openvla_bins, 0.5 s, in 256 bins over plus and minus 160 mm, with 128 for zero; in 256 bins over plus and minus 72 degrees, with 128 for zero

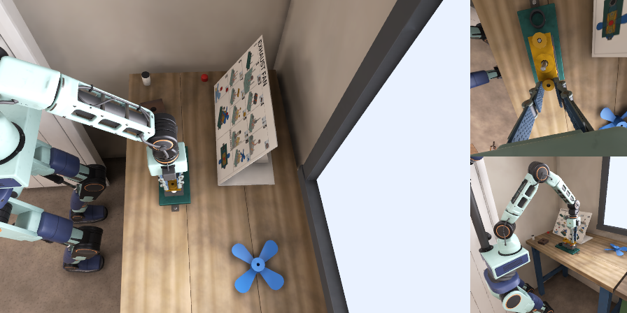R -186 78 1016, -8 47 88, 98 -13 16, 26. Base. Camera 1058, 8 -47 -88

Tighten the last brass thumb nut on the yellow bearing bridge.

128 128 128 120 178 221 44 128 128 128
